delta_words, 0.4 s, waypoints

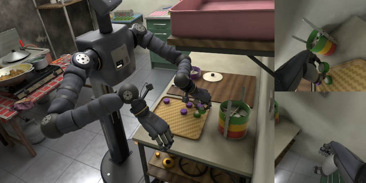R 8 587 541, 0 100 0, 80 0 -60, 47, tips 15 16 124, 21 78 125, 4 79 125, -12 79 122, -28 81 109. L 251 711 853, 4 97 24, -98 -1 20, 18, tips 15 -23 124, 15 -69 125, 6 -43 69, -10 -41 61, -22 -40 55. Base. Camera 833, -8 55 83, 99 14 0

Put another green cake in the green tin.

R right 0 open 1t500500500i500500500m500500500r500500500l500500500 L right 66 up 69 near 16 ccw 9 close 15t500496499i500503499m500500500r500500500l500500500 B500500500
